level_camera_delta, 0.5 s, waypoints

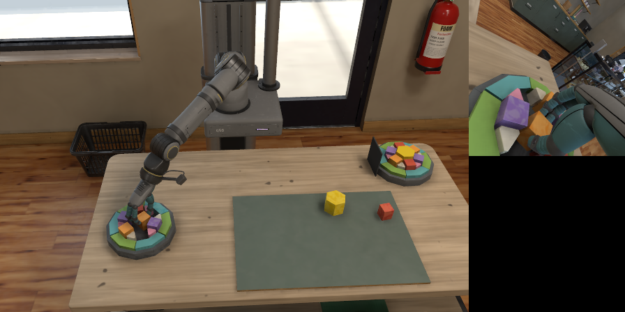R -271 918 796, -5 100 -3, -68 -6 -73, 26, tips 13 19 104, 20 58 105, 5 58 106. Base. Camera 974, -1 66 76, 100 1 0

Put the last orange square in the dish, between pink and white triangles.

R509499508500501500485t501512497i499494498m500493498 B500500500
